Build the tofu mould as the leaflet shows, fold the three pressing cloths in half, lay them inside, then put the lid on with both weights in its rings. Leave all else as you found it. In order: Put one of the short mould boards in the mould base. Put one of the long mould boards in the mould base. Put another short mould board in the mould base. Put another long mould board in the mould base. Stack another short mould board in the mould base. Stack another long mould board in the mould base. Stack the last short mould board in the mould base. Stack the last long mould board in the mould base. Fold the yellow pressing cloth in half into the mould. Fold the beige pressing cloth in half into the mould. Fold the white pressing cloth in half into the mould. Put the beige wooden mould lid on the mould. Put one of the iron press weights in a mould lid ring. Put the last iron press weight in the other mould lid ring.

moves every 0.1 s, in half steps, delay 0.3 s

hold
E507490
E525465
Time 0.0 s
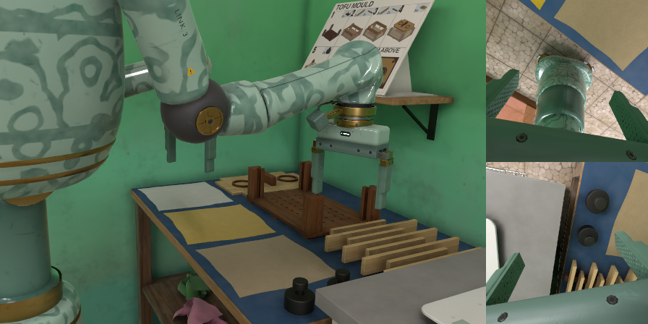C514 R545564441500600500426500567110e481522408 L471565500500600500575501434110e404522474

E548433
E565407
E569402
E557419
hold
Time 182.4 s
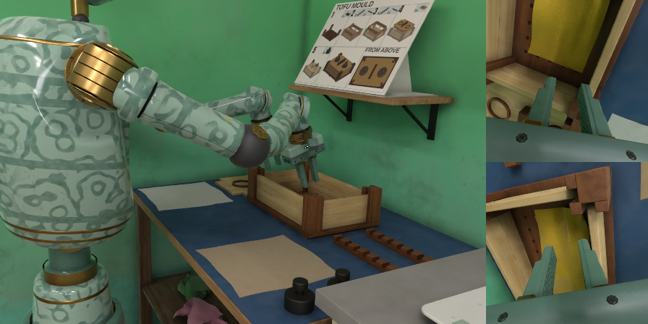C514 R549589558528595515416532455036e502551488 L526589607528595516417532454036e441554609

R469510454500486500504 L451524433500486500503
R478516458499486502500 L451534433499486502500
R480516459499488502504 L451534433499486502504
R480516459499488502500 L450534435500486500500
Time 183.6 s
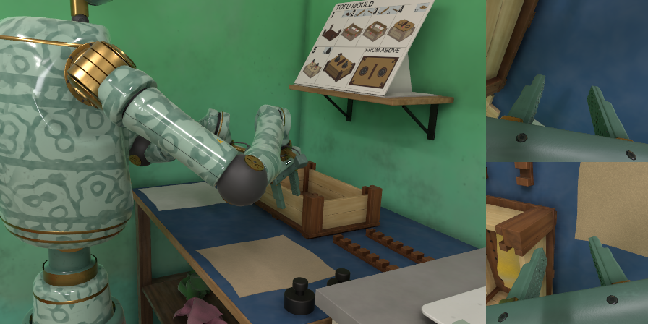C514 R532594531525594524433535434052e499559451 L497602568525593525436536432053e427577592

hold
hold
hold
hold
hold
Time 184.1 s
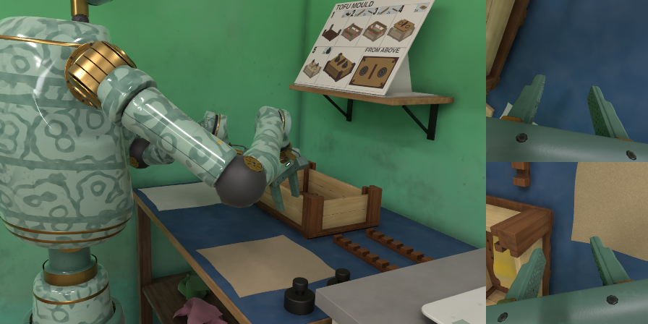C514 R532594530525594524434535433055e498559450 L495603567524594525436535432053e426579590

hold
L499498502
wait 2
L500500500
hold
B500500496
B500500484
B500500466
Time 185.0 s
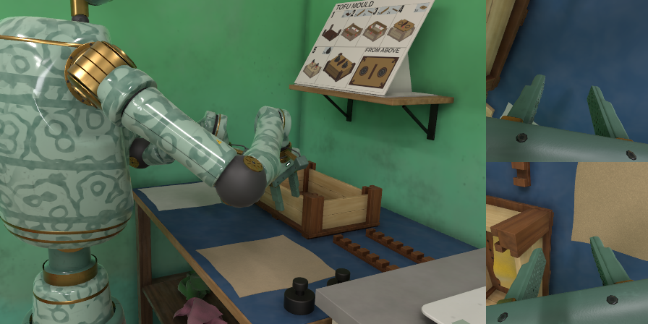C514 R532594530525594524434535433055e498559450 L496603567524594525436535432053e426579590

B500500450
R499498497 B500500439
B500500432
B500500431
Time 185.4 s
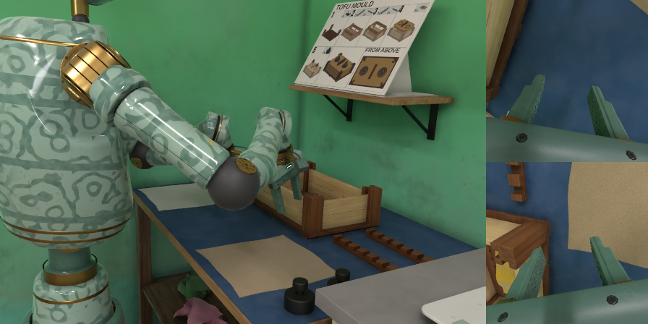C514 R532594519527594522429535439055e492559441 L500603559526594523430535438053e432579588

B500500435
B500500445
B500500460
B500500478
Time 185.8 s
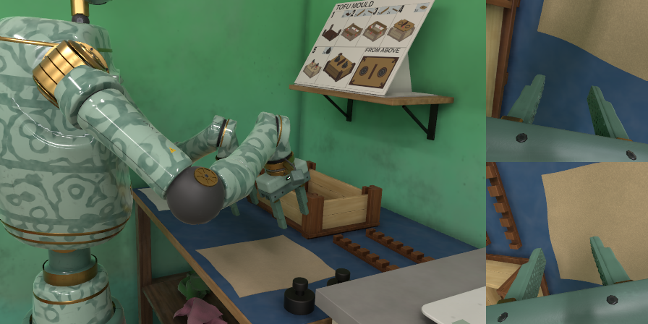C514 R531594496530594517420535452055e480559428 L505603540530594518421535450053e442579582

hold
hold
hold
hold
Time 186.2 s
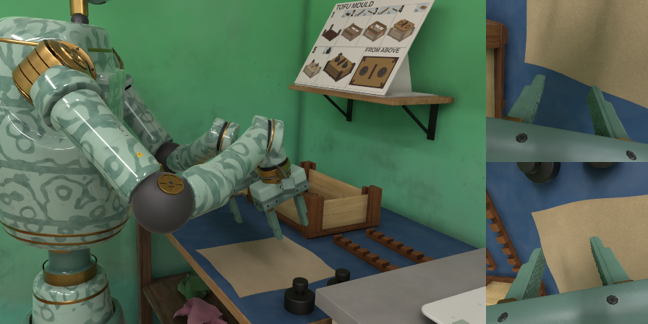C514 R528594482532594514415535460055e468559418 L507603529532594515416535459053e450579575

hold
R498512500498500504500 L498506500498500504500
R496526498495500510500 L496514500495500510500
R496542498492500517500 L496526498492500517500
R496550498490500521500 L494532495490500523500
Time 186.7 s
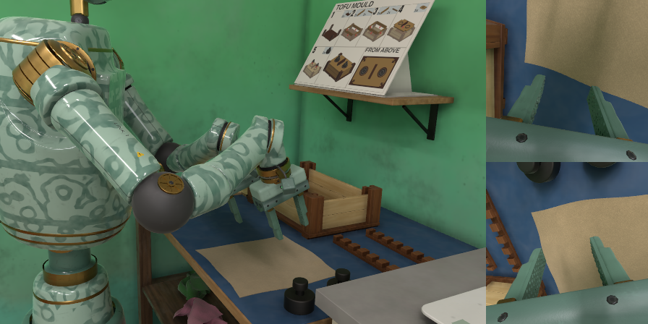C514 R528594482532594514415534460055e469559419 L507603529532594515416535459053e450579576

R494558497490500523500 L494534495489500525500
R494558495490502523500 L492534495488500523500
R494556495490502523500 L492532497488500521500
R496550498490500519500 L494532497490502519500
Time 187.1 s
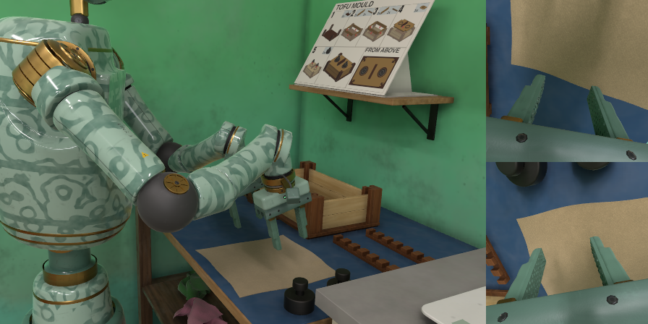C514 R528604482519598508412521458055e471560423 L506609529519598509412521457053e450578575

R496544498495500514500 L496532498495502514500
R498536498497500508500 L498528498497500508500
R498528498498500504500 L498522500498500504500
R498518500498500502500 L498516500498500504500
